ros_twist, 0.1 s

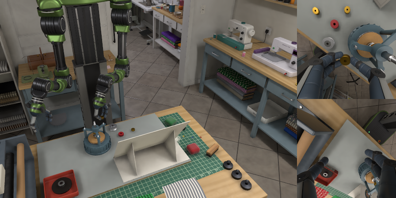R 441 -421 1071, -1 0 -100, -68 73 1, 90, tips 0 -54 146, 12 53 146, -12 53 147. L 443 -78 1015, 0 1 -100, 57 -82 0, 15, tips 0 16 144, 12 -16 146, -12 -17 146. Base. Camera 1696 -336 1971, -76 35 -55, 42 91 0

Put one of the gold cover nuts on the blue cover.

right_twist: {linear: {x: 0.000, y: 0.000, z: 0.000}, angular: {x: 0.00, y: 0.00, z: 0.00}}
right_gripper: {position: 0.090}
right_thumb: {thumb_x: 0.000, thumb_y: 0.000, thumb_z: 0.000}
right_index: {index_x: 0.000, index_y: 0.000, index_z: 0.000}
right_middle: {middle_x: 0.000, middle_y: 0.000, middle_z: 0.000}
left_twist: {linear: {x: 0.058, y: -0.210, z: 0.066}, angular: {x: 0.00, y: 0.00, z: 0.00}}
left_gripper: {position: 0.001}
left_thumb: {thumb_x: 0.000, thumb_y: 0.000, thumb_z: 0.000}
left_index: {index_x: 0.000, index_y: 0.000, index_z: 0.000}
left_middle: {middle_x: 0.000, middle_y: 0.000, middle_z: 0.000}
cmd_vel: {linear: {x: 0.000, y: 0.000}, angular: {z: 0.00}}
